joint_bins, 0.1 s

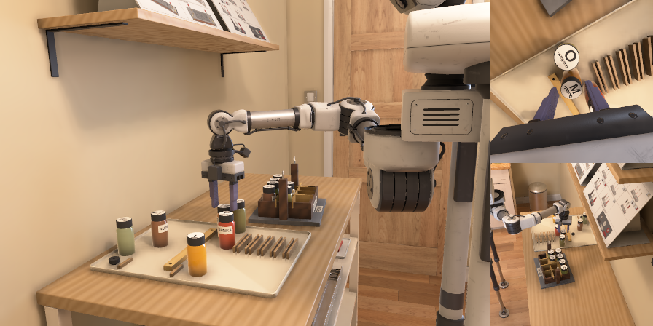R joints 77 105 -87 106 -74 89 -46, 682 -178 99, 0 1 -100, -97 24 1, 52. Torso joints 624. Base. Camera 249 817 422, 34 -92 -19, -94 -34 -4

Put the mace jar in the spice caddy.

128 128 127 128 127 127 128 120 128 128 128 128
